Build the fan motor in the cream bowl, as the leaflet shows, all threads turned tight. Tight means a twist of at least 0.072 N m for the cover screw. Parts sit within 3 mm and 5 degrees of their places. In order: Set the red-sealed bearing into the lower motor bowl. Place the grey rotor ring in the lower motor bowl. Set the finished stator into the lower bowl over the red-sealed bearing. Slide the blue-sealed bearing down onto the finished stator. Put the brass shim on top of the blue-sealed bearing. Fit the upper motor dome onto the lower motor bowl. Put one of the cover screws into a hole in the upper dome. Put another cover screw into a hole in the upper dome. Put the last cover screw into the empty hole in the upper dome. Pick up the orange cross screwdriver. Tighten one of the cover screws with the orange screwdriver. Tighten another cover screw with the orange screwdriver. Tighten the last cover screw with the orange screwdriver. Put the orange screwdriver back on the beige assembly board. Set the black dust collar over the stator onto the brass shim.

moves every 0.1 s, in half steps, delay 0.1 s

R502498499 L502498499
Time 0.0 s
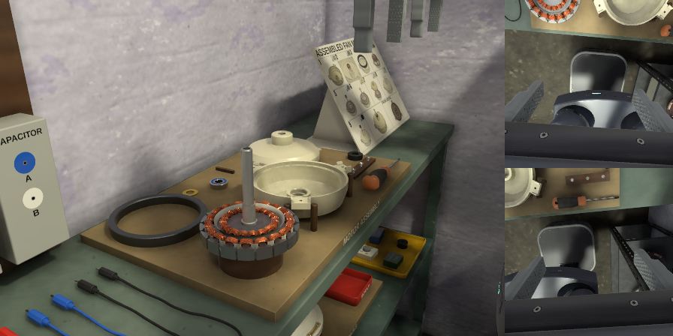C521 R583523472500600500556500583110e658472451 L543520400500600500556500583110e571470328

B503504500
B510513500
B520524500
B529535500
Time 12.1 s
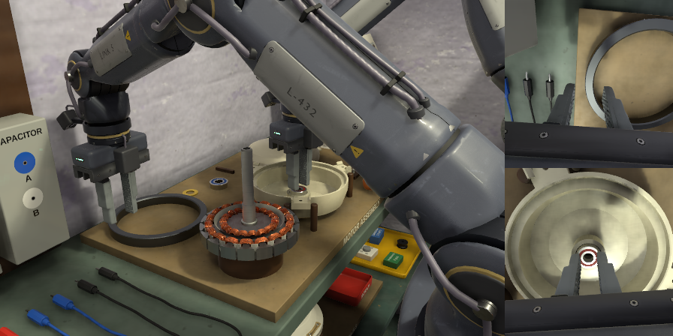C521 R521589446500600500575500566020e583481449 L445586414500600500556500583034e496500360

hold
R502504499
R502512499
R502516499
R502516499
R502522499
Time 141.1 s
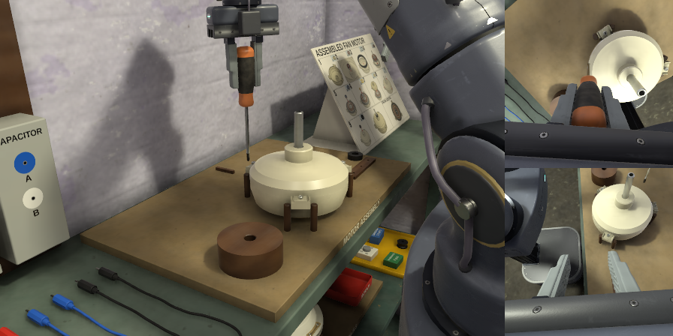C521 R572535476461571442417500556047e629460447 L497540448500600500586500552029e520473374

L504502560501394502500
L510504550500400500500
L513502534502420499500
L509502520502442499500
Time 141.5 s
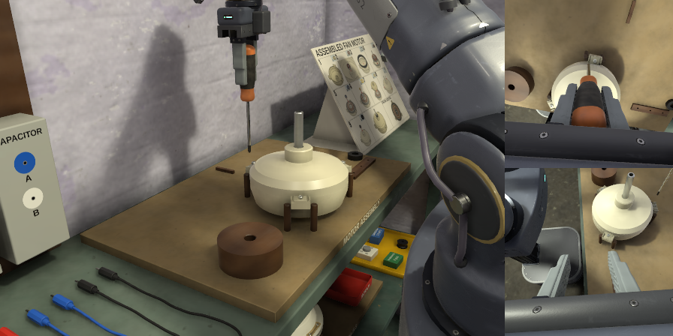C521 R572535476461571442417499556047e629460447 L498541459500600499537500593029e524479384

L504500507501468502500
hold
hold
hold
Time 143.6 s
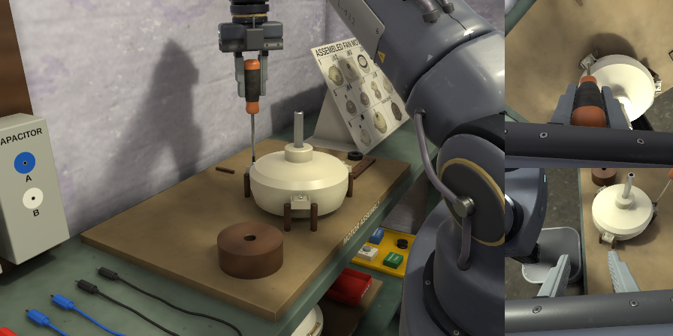C521 R572535476461571442417499556047e629460447 L500548461500600500600500500029e520484386

L502504496502604499500
L502504496500606500500
L504504495500606500500
L504504495500606500500
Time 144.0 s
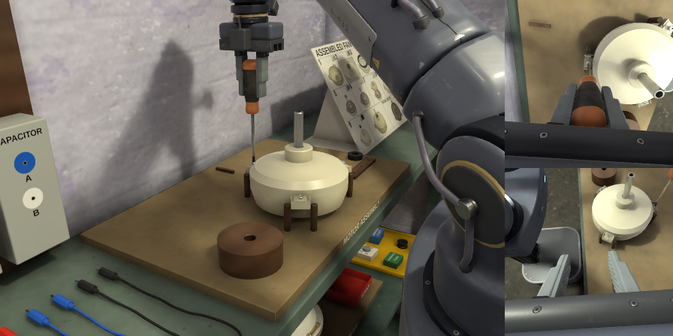C521 R572535476461571442417500556047e629460447 L501548461499600500572500430029e517484384

L501504495501602497500
L501504495501604497500
L501504495499606498500
L501504495500606500500
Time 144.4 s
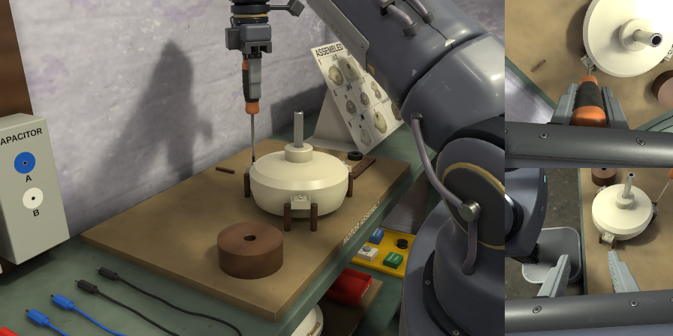C521 R572535476461571442417500556047e629460447 L501548461499600500504500400029e514485383

L501504495500604500500
L500502493501598497500
L500496496499562498500
L502490496499522498500
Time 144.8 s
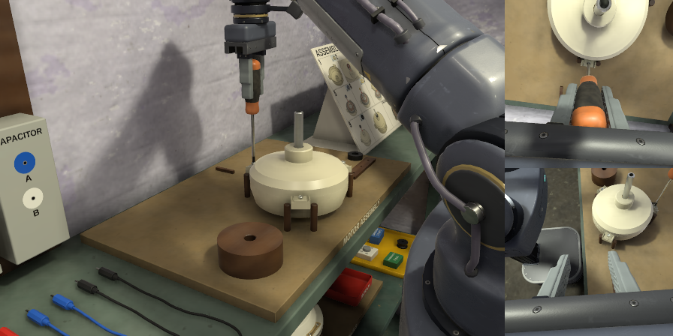C521 R572535476461571442417500556047e629460447 L500548460500600500444500417029e511487382

L502488496500488500500
L501492497500466500500
L501496497500434500500
L502496499500404500500
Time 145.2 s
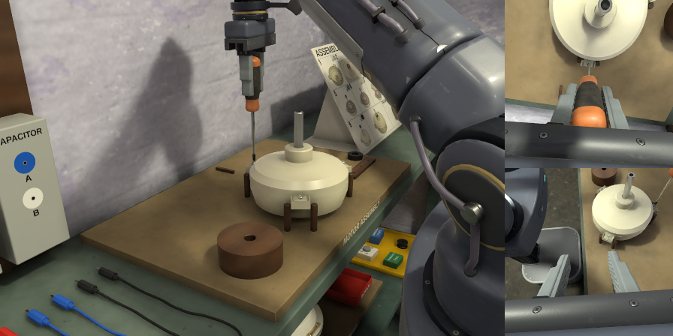C521 R572535476461571442417500556047e629460447 L501546460500600500466500406029e513486383

L503496501501390502500
L501496502501388502500
L500496500500388500500
L499496498500388500500
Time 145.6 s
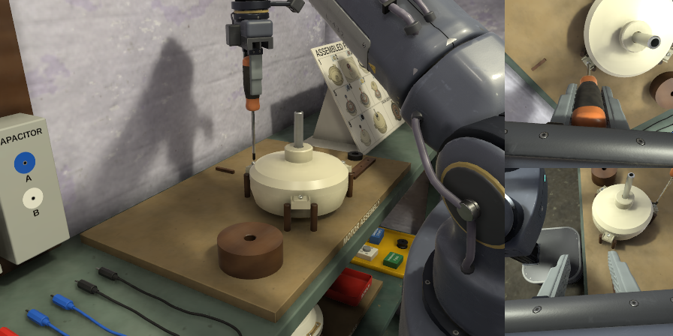C521 R572535476461571442417500556047e629460447 L501546461500600500536500407029e515485384

L499498498500388500500
L499498498500386500500
L499498498500386500500
L497498499501388502500
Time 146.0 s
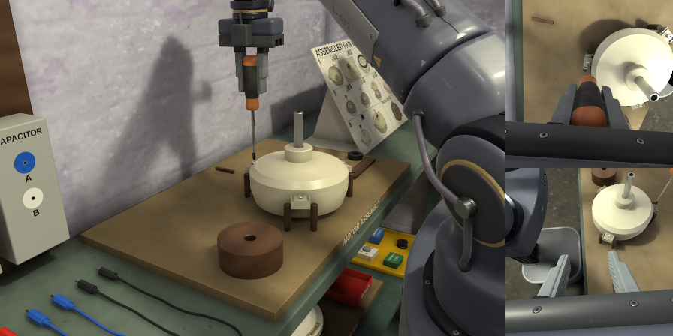C521 R572535476461571442417500556047e629460447 L500546461500600500596500473029e519484385

L498498497501388502500
L498498497502386499500
L498498497502388499500
L497498495500388500500
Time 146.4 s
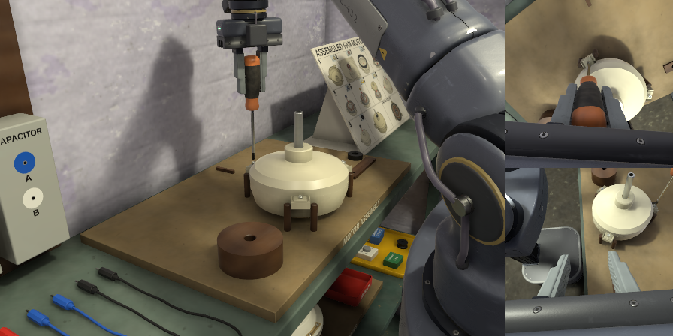C521 R572535476461571442417500556047e629460447 L500546462500600500585500553029e522483386

L499498494500386500500
L499498494500388500500
L499498494500390500500
L499498494500388500500
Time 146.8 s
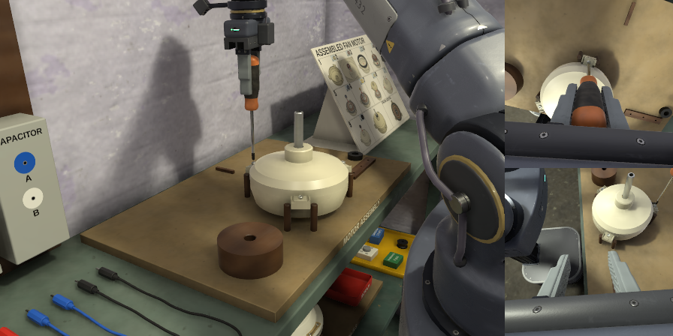C521 R572535476461571442417500556047e629460447 L499546461500600500518500598029e525482387

L501498495500386500500
L501498495500388500500
L501498495501386502500
L503498494501396502500
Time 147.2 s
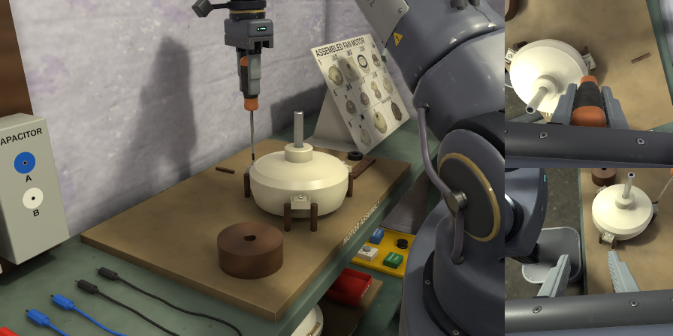C521 R572535476461571442417500556047e629460447 L499546461500600500448500586029e528481388

L501498495500432500500
L501498497500474500500
hold
hold
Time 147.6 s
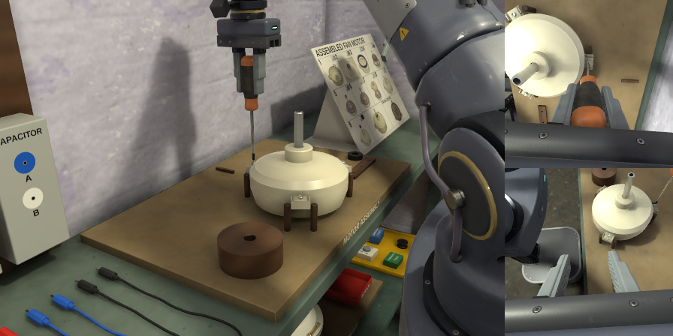C521 R572535476461571442417500556047e629460447 L499546460500600500418500558029e531481388

L501500497
L501504497
L501510497
L500512496502502499500
L500508496502514499500
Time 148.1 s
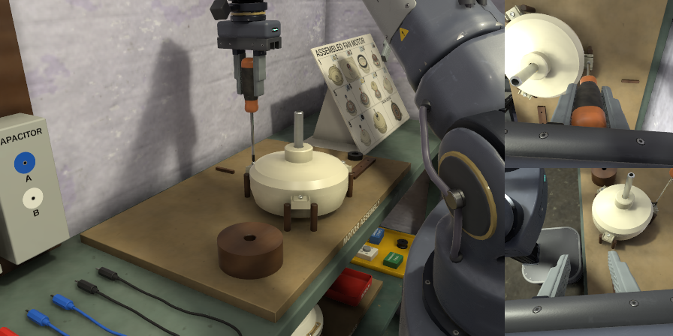C521 R572535476461571442417500556047e629460447 L499548461500600500419500558029e530481388

L501504497500534500500
L500504500498568501500
L500504500500596500500
L499504498500612500500
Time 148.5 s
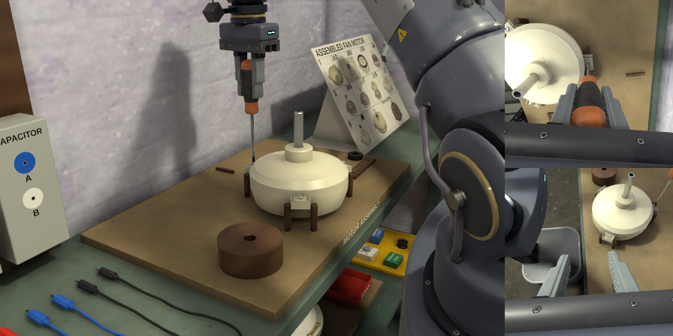C521 R572535476461571442417499556047e629460447 L499548461500600500444500583029e528482388

L499504498500612500500
L500504500500614500500
L500504500500616500500
L502504499500614500500
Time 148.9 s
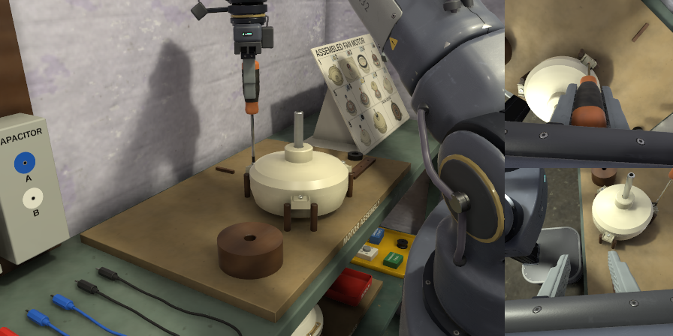C521 R572535476461571442417499556047e629460447 L499548461500600500523500597029e525482387

L502506499500614500500
L502506499500614500500
L502506499500614500500
L502506499500614500500
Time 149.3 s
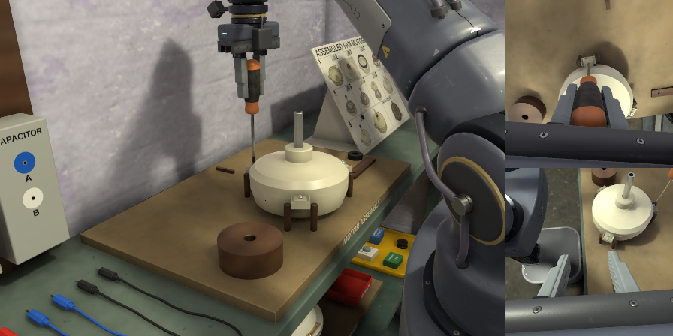C521 R572535476461571442417499556047e629460447 L500548462500600500587501548029e521483386

L503506498502614499500
L502506496502616499500
L502506496502616499500
L502506496500614500500
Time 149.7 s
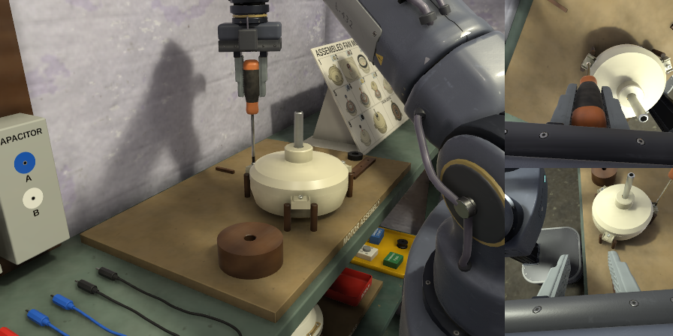C521 R572535476461571442417499556047e629460447 L500548461500600500595500468029e518484385

L504506495500614500500
L502506496500616500500
L501506495502616499500
L501506495501616497500
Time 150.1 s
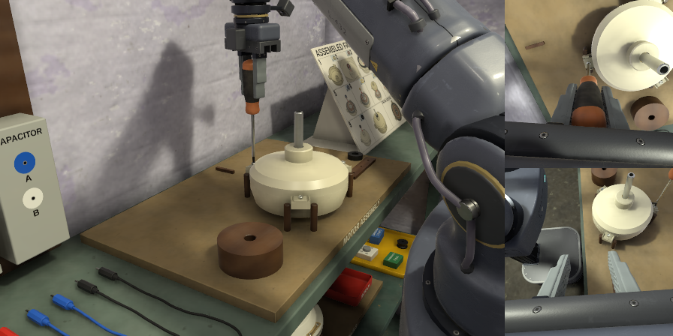C521 R572535476461571442417499556047e629460447 L501548461499600500541500409029e515485384

L501506495501616497500
L501506495500612500500
L501504495500606500500
L500498496499570498500
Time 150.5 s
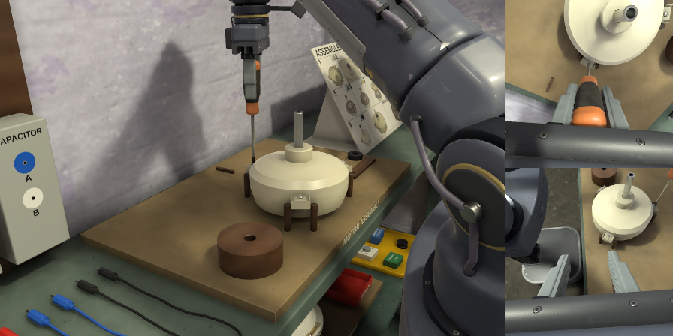C521 R572535476461571442417499556047e629460447 L501548461499600500461500408029e512486383

L500492496501526497500
L501490497502490499500
L502492496500466500500
L502494499500432500500
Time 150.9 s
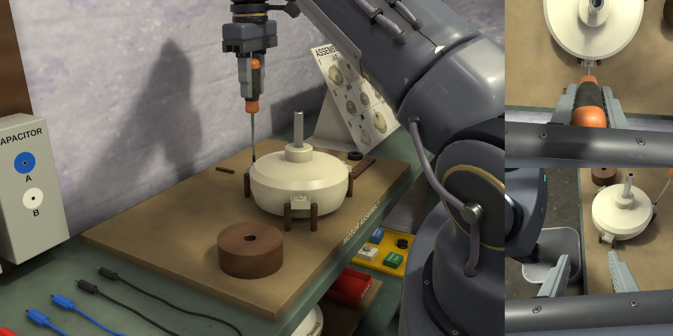C521 R572535476461571442417500556047e629460447 L500547461500600500449500414029e512486383

L502496499500404500500
L502496499500392500500e508498507
L500496500500388500500
L500496500500388500500
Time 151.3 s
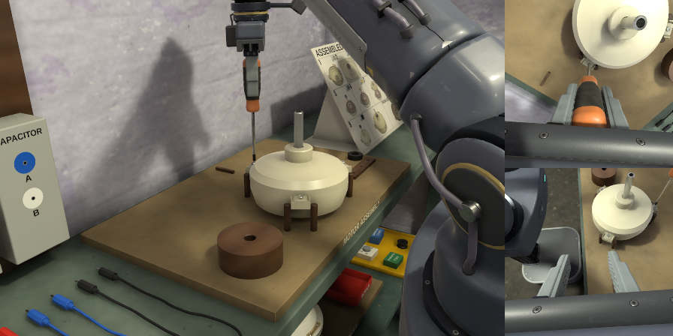C521 R572535476461571442417500556047e629460447 L501546461500600500516500401029e514485384

L500498500500390500500
L499498498500390500500
L499498498500388500500
L499498498501386502500
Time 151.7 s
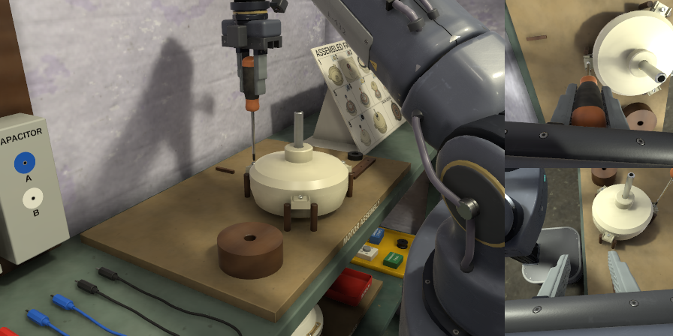C521 R572535476461571442417500556047e629460447 L500547461500600500583500445029e518484385

L497498499501388502500
L496498498500386500500
L498498497500388500500
L498498497500386500500
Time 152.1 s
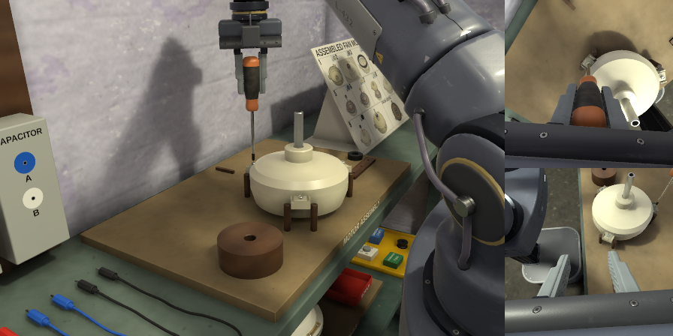C521 R572535476461571442417500556047e629460447 L500546462500600500597500525029e521483386

L500498496502388499500
L499498494502388499500
L498498492500388500500
L499496494500386500500
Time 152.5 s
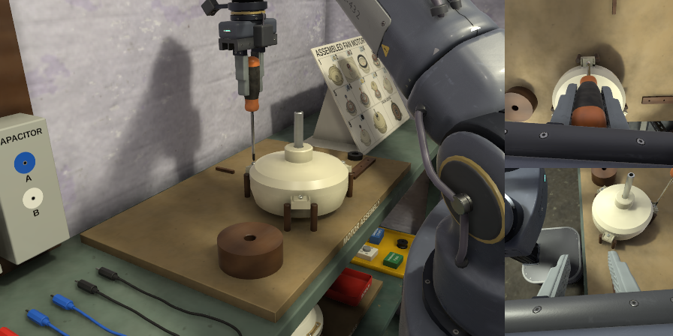C521 R572535476461571442417500556047e629460447 L499547461500600500556500583029e523482386

L501498495500390500500
L501498495500386500500
L501498495500386500500
L501498495500390500500
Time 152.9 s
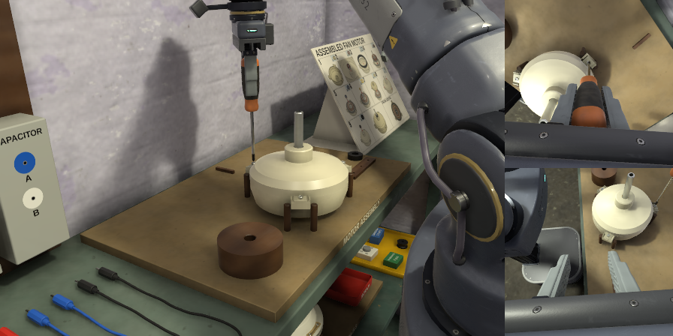C521 R572535476461571442417500556047e629460447 L499546461500600500466500594029e527481388

L501498495501396502500
L501498495501434502500
hold
L501498497500496500500
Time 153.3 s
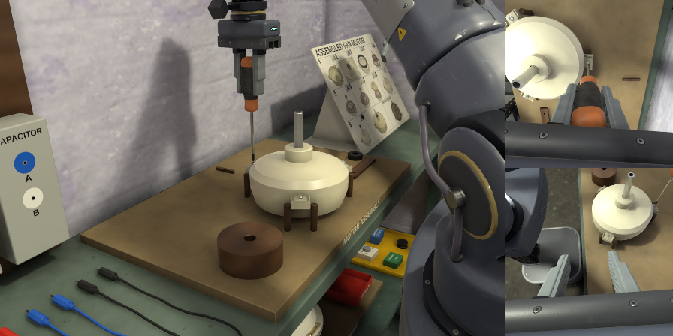C521 R572535476461571442417500556047e629460447 L499546460500600500419500558029e530481388

hold
hold
L500500496
L500504496
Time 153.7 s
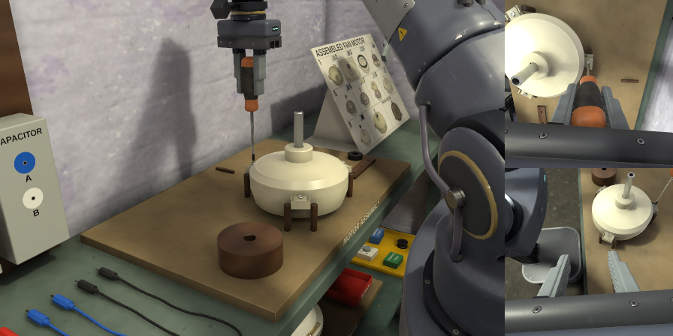C521 R572535476461571442417500556047e629460447 L499547460500600500419500558029e530481388

L501508497
L501512497502502499500
L501508497500514500500
L499506498500534500500
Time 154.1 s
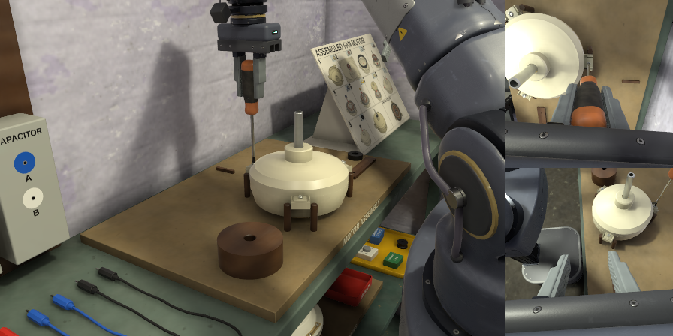C521 R572535476461571442417499556047e629460447 L499548460500600500419500559029e530481388

L499506498500568500500
L499506498500598500500
L500506500500612500500
L500506500500614500500
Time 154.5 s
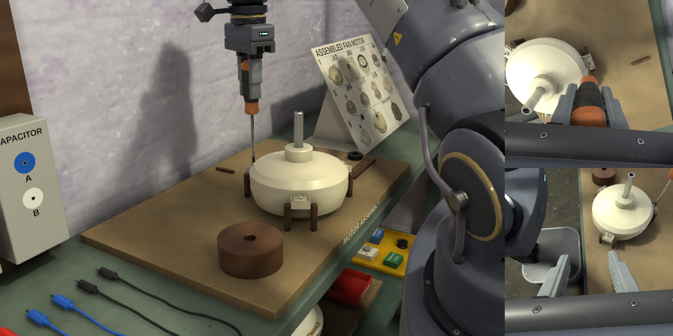C521 R572535476461571442417499556047e629460447 L499548461500600500463500593029e528481388

L500506500500612500500
L500506500500614500500
L501506502500616500500
L503506501500614500500
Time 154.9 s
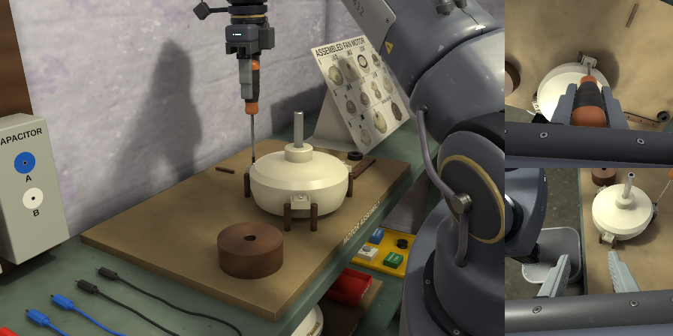C521 R572535476461571442417499556047e629460447 L499548461500600500551500586029e523483387

L502506499500616500500
L503506498502616499500
L503506498502614499500
L503506498500614500500
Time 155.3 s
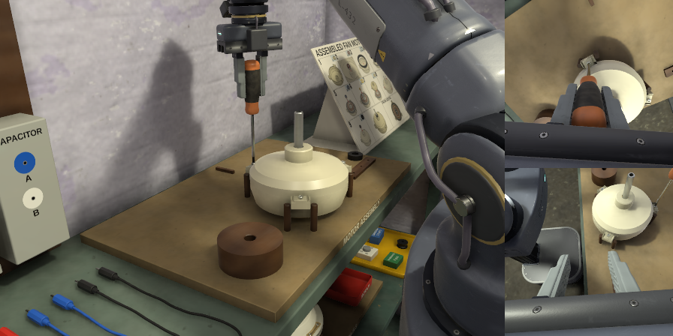C521 R572535476461571442417499556047e629460447 L500548462500600500598500519029e520484386

L503506498500614500500
L502506496502612499500
L504506495502612499500
L504506495502614499500
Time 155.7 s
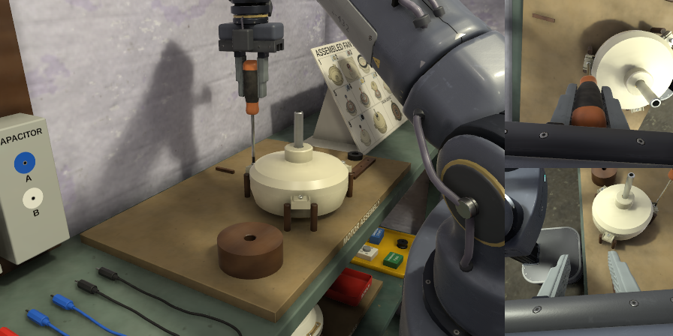C521 R572535476461571442417499556047e629460447 L500548461499600500581500441029e517484385

L502506496500616500500
L502506496499614498500
L501506495499614498500
L500506493501614497500
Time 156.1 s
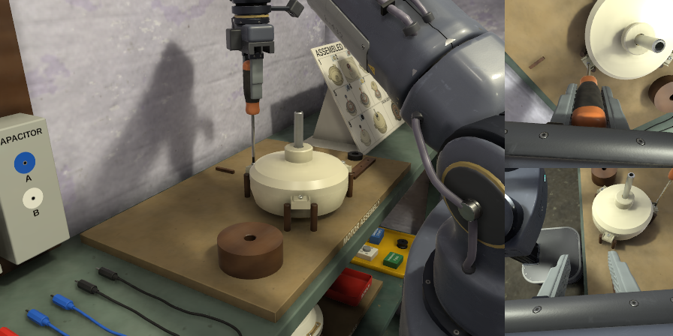C521 R572535476461571442417500556047e629460447 L501548461499600499521500402029e515485384

L500506493501614497500
L501506495499604498500
L501500495500570500500
L501494495
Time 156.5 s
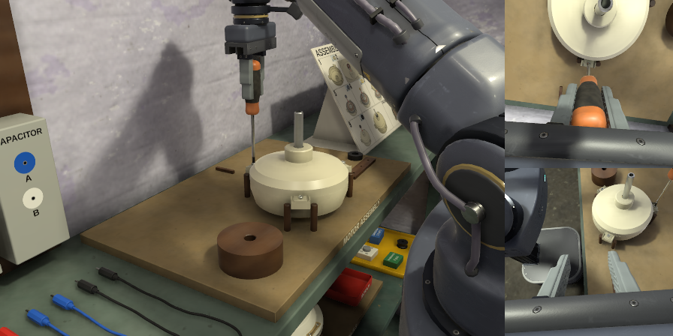C521 R572535476461571442417500556047e629460447 L501548460499600500444499417029e511487383

L501490497501490497500
L502490499499466498500
L503494498500432500500
L502498499500404500500e506498503
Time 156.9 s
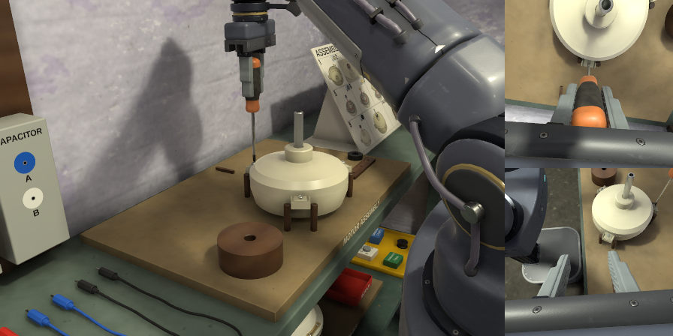C521 R572535476461571442417500556047e629460447 L501547461500600500467500406029e512486383

L502496499500392500500
L500496500500388500500
L501496502501386502500
L500498500500388500500
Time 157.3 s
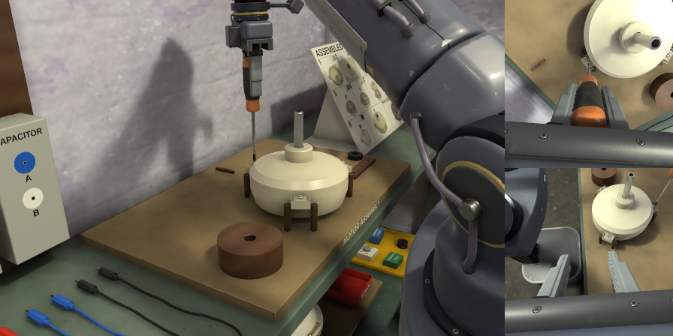C521 R572535476461571442417500556047e629460447 L501547461500600500545500411029e515485384

L499498498500388500500
L497498499500386500500
L497498499500388500500
L499498498500386500500
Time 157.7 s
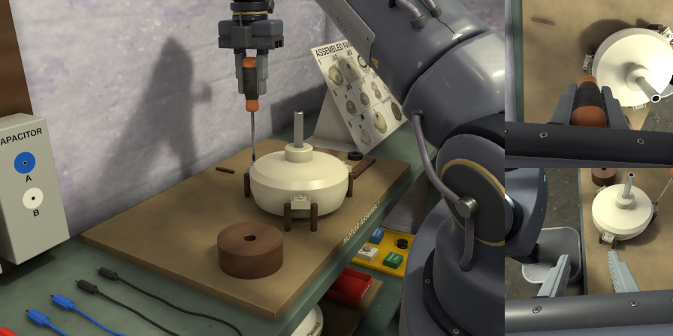C521 R572535476461571442417500556047e629460447 L500547462500600500596500473029e518484385

L498498497500388500500
L498498497500386500500
L498498497500386500500
L497498495500386500500
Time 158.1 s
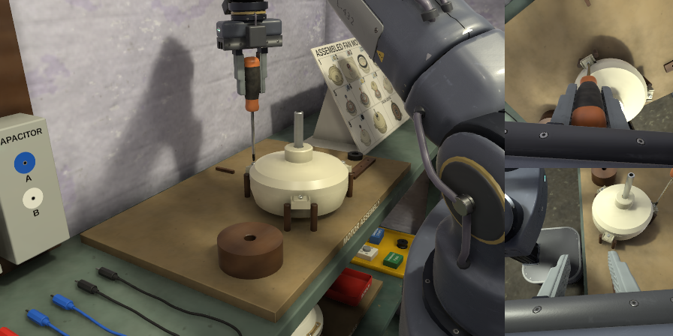C521 R572535476461571442417500556047e629460447 L500547462500600500585500553029e521483386

L497498495501386502500
L499498494501388502500
L500498493500390500500
L500498493502388499500
